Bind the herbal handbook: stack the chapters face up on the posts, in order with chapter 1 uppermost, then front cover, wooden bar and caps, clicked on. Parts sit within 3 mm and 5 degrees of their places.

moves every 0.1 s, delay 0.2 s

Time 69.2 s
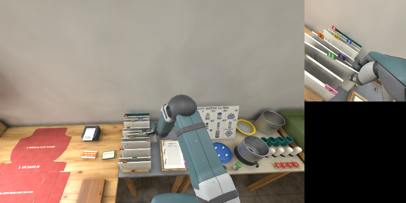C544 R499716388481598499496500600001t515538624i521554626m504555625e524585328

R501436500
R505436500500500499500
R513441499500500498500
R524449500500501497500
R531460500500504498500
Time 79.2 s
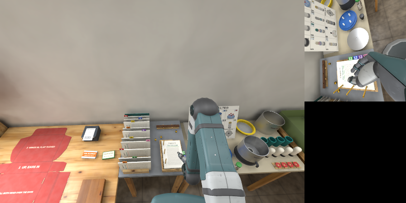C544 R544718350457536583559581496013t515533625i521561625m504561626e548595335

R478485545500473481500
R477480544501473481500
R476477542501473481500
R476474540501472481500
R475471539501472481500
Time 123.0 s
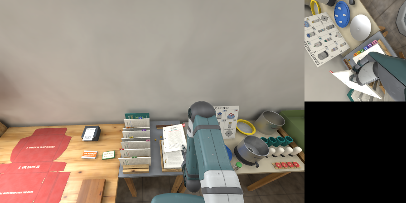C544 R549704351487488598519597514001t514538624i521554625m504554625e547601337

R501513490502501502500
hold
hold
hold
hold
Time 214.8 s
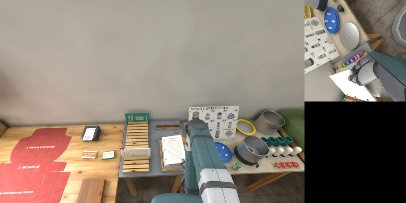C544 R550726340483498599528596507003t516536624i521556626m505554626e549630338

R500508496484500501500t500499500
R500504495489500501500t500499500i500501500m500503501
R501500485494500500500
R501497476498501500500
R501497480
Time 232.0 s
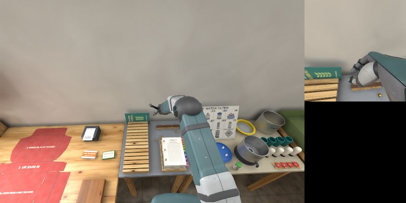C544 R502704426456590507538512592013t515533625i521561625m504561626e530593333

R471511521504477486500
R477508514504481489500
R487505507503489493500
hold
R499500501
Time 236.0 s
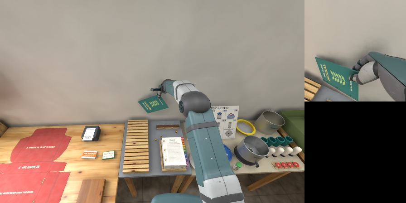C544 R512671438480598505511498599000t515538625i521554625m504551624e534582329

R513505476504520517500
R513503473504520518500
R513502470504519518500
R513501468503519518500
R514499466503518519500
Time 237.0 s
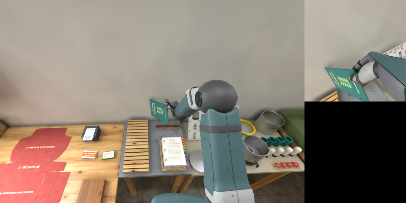C544 R524671409440566545569515571000t515538625i521554625m505551624e541562316

R513504462503516521500
R512512467501516522500t500510497i500496499m500498500
R512518472500516522500
R512521474500516522500
R513521473500516521500
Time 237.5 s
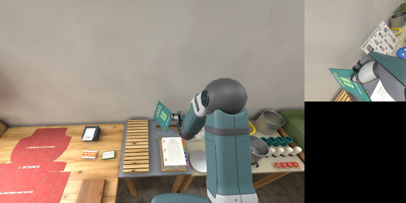C544 R531672391436540566577539551000t515538625i521554625m504551625e543558312

R513520472500516521500
R512518471500516522500
R512516470500516522500
R513514469501515522500
R513513468501515521500
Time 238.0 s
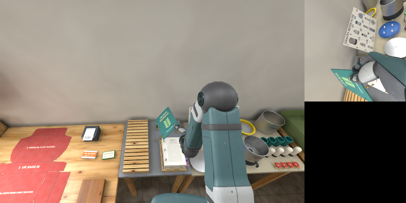C544 R537681377446518582568567530000t515538625i521554625m504552625e544565320

R513514469501515522500
R511520472501515522500
R510528474502515522500
R510536474503515522500
R509540472504514522500
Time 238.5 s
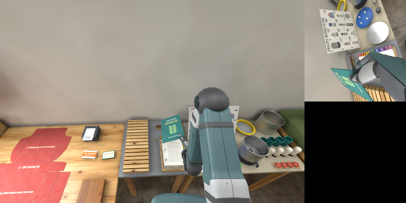C544 R545689362467499594543589516000t515538625i521554625m504552625e546577328

R508540471504512520500
R506538471504510517500
R504531476504507511500
R502523482503503506500m500496498
R501513490502501502500
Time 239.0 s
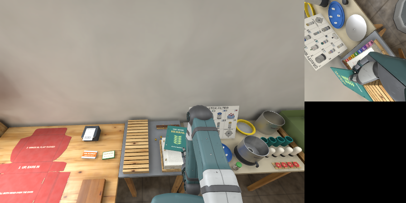C544 R550708348491486599514598515000t515538625i521554625m504552625e547608338

hold
hold
hold
R493505493498498500500
R485511485496495500500
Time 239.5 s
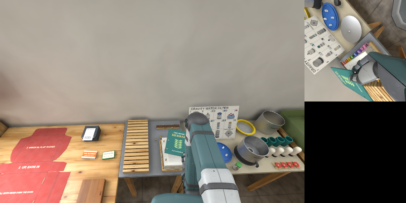C544 R550712345493483598512598517000t515538625i521554625m504552625e547620339

R481514480496493500500
R482513481496493500500
R489508488
R496503496499498500500
hold
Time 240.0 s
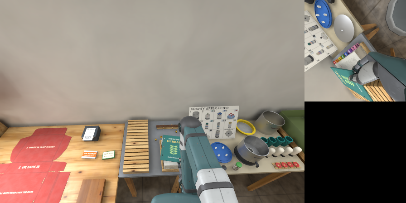C544 R543718337484490598511599512000t515538625i521554625m504552625e541626339

R500500500
hold
R498500499499499500500
R497502499498499500500
R498506499
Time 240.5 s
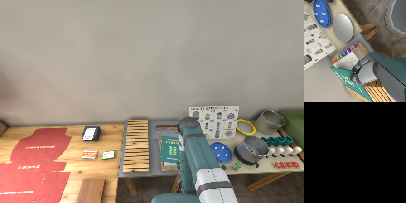C544 R542718337483490598511599512000t515538625i521554625m504552625e540627338

R501509500
R503508500500501500500
R504505501
R505504502500502500500
R505504503
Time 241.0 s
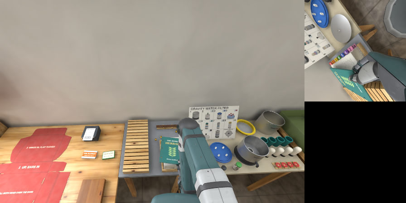C544 R542721336483492598511599510000t515538625i521554625m504552625e539629338

R507503504500503500500
R509501505500503500500
R510500506500504500500
R510500506500504500500
R510500506500504500500
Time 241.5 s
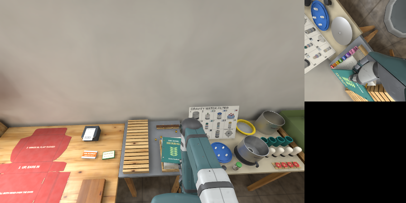C544 R546723339488492599512599509000t515538625i521554625m504551625e544628338

R509499506
R506499505502500496500
R504499503504497491500
R503499501505496489500
R502498501506495488500
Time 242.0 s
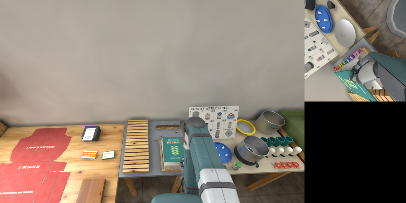C544 R549723341490491599515598510000t516538625i521554625m504551625e547627339

R501498501506495488500
R501498500505496488500
R501499500503498493500
hold
R500500500
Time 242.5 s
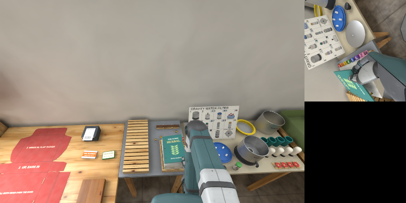C544 R550722342479486597534592521000t516538625i521554625m504551625e549632338

hold
R500500500500500499500
R499500500500498495500
R498500500500496492500
R498500501500497494500
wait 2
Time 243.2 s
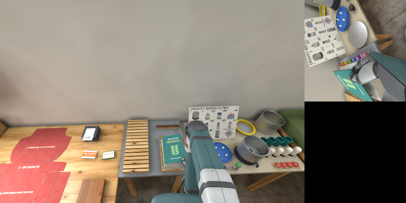C544 R549722342475487596539589522000t516538625i521554626m504551625e549633338

R499500498496500500500t498507498i500497499m500498499
R499501495491500500500t499502499i500499499m500499499
R499504492485500500500t500499500i500501500m500501500
R499508491482500501500t500496500i500502500m500503500
R500510492480500501500t500495500i500504500m500505500
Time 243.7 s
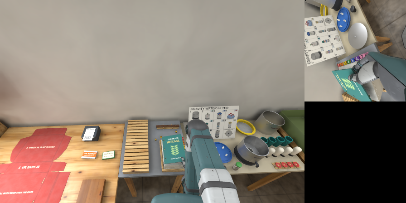C544 R549722341474493596540590518000t517538625i522556626m504552625e550630338

R500511494480500501500t499496499i500504499m500506500
R500508496484500501500t499498499i499503499m500505500
R500504495489500500500t498499500i499504500m500505501
R501499485494500500500i500501500m500504501
R502497476497501500500i500499500
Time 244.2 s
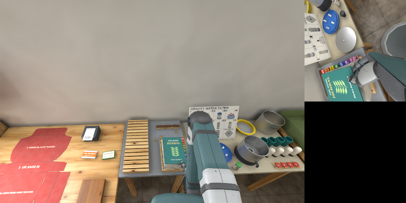C544 R549728337474523594539591489011t517533624i521561625m504557624e550617339

R501497481
R500498492
Ri500499500
hold
R500498502t500495499i500505500m500505500
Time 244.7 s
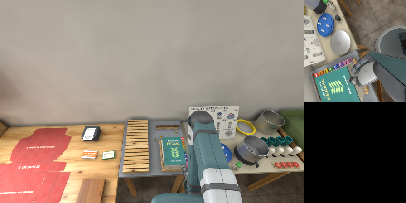C544 R549727330475528593539591483013t515533625i521561625m504561625e551617339

R501488509500502501500t500490499i500510500m500510500
R502476517499502502500
R502467524499499499500t500494500
R501466528499493494500i500502500
R499471531498485487500
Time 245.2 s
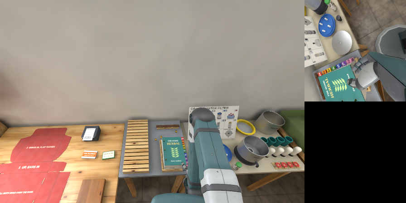C544 R550723334476528593537591482029t515525624i521569625m504569625e551609338

R497479534498478482500
R496486537498474479500
R495489539498473479500
R495491540498474479500
R495491541499473479500
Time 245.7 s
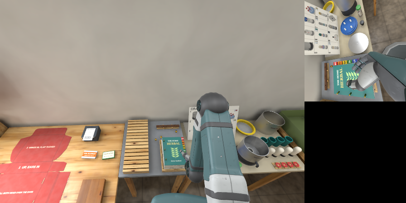C544 R548710349459539583561579494033t515522624i521571625m504571625e551584331

R495492541499473479500
R495492541498473479500
R494495542498473480500
R493498543498473480500
R491503545498472480500
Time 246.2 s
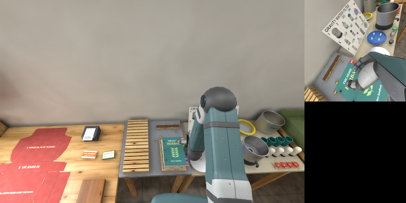C544 R545707369443559557581552526033t515522624i521571625m504571625e550575326

R491507547498472480500
R491509548498472481500
R491509547498472481500
R490509547498472481500
R489509547498472481500
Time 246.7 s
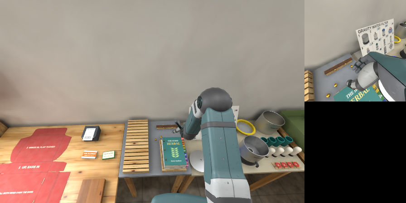C544 R541710391447581527573526564033t515522624i521571625m504571625e548578328

R489509547499472482500
R489510546499472482500
R490512543499473483500
R491516539500474484500
R493525531500479487500
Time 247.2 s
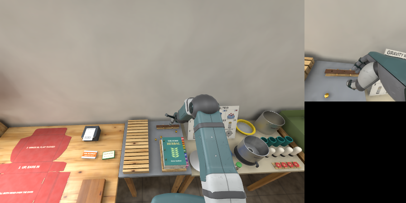C544 R536715414470595502539510592033t515522624i521571625m504571625e545591334

R495534522501483490500
R497542515501487492500
R498544511501489493500
R499541508501492495500
R500533505501494496500
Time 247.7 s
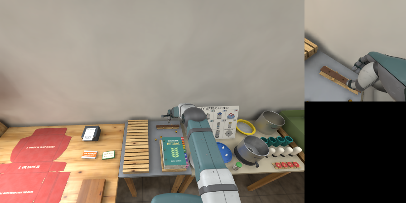C544 R533729428492600494506506600033t515522624i521571625m504571625e542614339

R500519503501496498500
hold
R500500500501500500500
hold
hold
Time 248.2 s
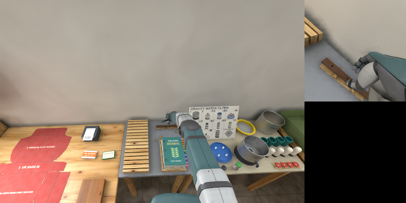C544 R533743431499600494496506600033t515522624i521571625m504571625e542632338

R501513499
R502525499
R502527499
R501518500
R500509499
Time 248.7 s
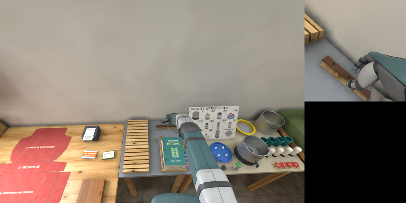C544 R533747431499600495496505600033t515522624i521571625m504571625e542637337

hold
hold
Rt500505500i500495500m500495500
hold
R500500500t500505500i500495500m500495500
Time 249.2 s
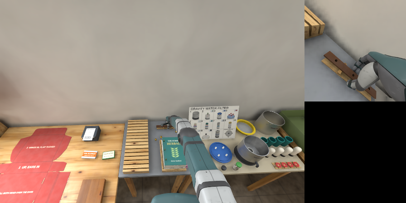C544 R534752430499600495497505600033t515523624i521571625m504571625e542644335

Rt500504500i500495500m500495500
Rt500504500i500495500m500495500
Rt500504500i500495500m500495500
Rt500501500i500499500m500499500
Rt500505499i500498499m500499499
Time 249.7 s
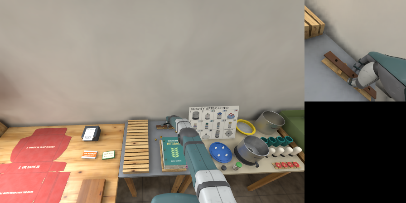C544 R533752431499600495497505600019t515528625i521563626m504563626e542644335

Rt501509497i500496498m500498498
Rt501511497i500494498m500497498
R500498500
R500490500i499493499m500495499
R500480500i499493498
R500470498500499499500
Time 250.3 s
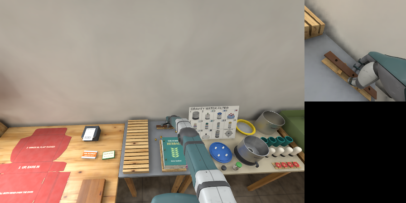C544 R533751430499600495497505600018t515530624i521563625m504563625e542642336

R499464494499497498500
R496460486497495497500
R494458478496493496500
R493458471496491495500
R492459468495490495500
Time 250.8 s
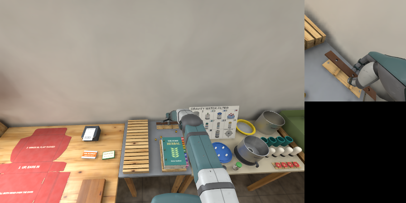C544 R533735427502600493492507599017t515530624i521562625m504562626e541622339

R492465467494488494500
R492472469494487493500
R493483471494485493500
R493491474493484492500
R492497475492483492500
